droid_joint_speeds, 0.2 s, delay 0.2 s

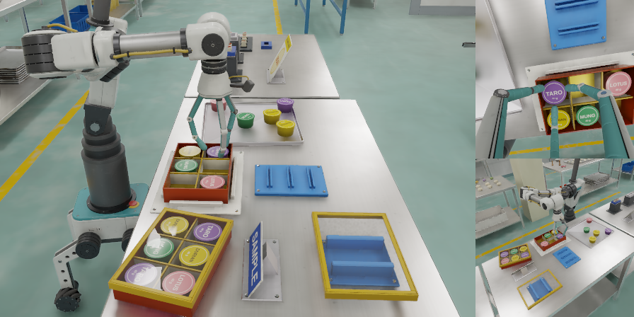R joints 51 114 -32 98 -71 94 -46, 395 -564 53, 0 0 -100, -75 -66 0, 50, tips 0 -32 200, 27 16 200, -27 16 199. Torso joints 162. Base. Camera 317 -1563 598, 11 86 -50, 99 -13 -1

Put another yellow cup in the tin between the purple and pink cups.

[-0.38, -0.06, 0.60, -0.17, 0.06, 0.25, 0.21, 0.69, 0.000, -0.005, 0.000, 0.000, 0.000, 0.000, 0.000, 0.000, 0.000, 0.000, 0.000, 0.000, 0.00]
